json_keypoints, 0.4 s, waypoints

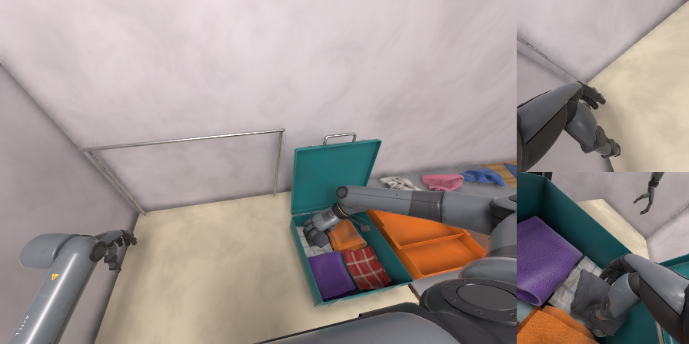R 412 -320 54, 1 0 -100, -1 100 0, 50, tips 17 13 124, 27 80 125, 6 80 125, -16 80 121. L 417 394 151, -20 0 -98, -98 -1 20, 80, tips 17 2 123, 28 -94 125, 6 -95 124, -17 -94 121. Base. Head -10 45. Camera 130 -14 757, 70 -12 -71, -17 -98 0
{"right": {"points": [410.9, -320.7, 173.6, 412.1, -355.3, 53.5, 411.4, -285.4, 53.7], "thumb": [16.9, 13.5, 123.9], "index": [26.5, 79.7, 124.8], "middle": [5.6, 80.1, 124.8], "ring": [-15.5, 80.0, 121.0]}, "left": {"points": [441.3, 394.0, 268.4, 368.3, 393.1, 160.9, 466.0, 394.1, 140.8], "thumb": [16.7, 1.9, 123.4], "index": [27.9, -94.3, 125.1], "middle": [5.6, -94.5, 124.4], "ring": [-16.8, -94.4, 121.5]}, "base": [0.0, 0.0, 0.000], "head": [-0.174, 0.786]}

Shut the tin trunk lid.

{"right": {"points": [410.1, -318.4, 195.9, 411.4, -357.5, 75.8, 410.6, -278.6, 76.0], "thumb": [16.9, 7.9, 123.9], "index": [27.3, 85.7, 124.7], "middle": [5.6, 85.8, 124.8], "ring": [-16.3, 86.1, 121.0]}, "left": {"points": [441.5, 394.0, 268.3, 368.6, 393.1, 160.8, 466.0, 394.1, 140.7], "thumb": [16.8, 1.9, 123.4], "index": [27.8, -94.4, 125.1], "middle": [5.6, -93.9, 124.4], "ring": [-16.7, -94.6, 121.4]}, "base": [-0.1, 0.0, 0.000]}
